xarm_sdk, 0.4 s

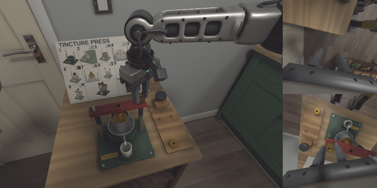R 430 -102 1011, 0 -1 -100, -50 87 -1, 29. L 370 284 1017, 0 0 -100, -100 0 0, 44. Base. Camera 120 -22 1317, 71 -19 -68, -26 -97 0
right.set_servo_cartesian([430.1, -102.3, 1011.3, -179.7, -0.1, -149.9])
right.set_gripper_position(225)
left.set_servo_cartesian([369.6, 284.3, 1017.4, 179.7, 0.1, -90.1])
left.set_gripper_position(339)
base.move(0.0, 0.0, 0.0)

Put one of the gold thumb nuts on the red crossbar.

right.set_servo_cartesian([430.0, -102.1, 1007.6, -179.7, 0.0, -151.7])
right.set_gripper_position(162)
left.set_servo_cartesian([369.5, 284.3, 1017.4, 179.7, 0.2, -90.1])
base.move(-0.3, 0.0, 0.0)
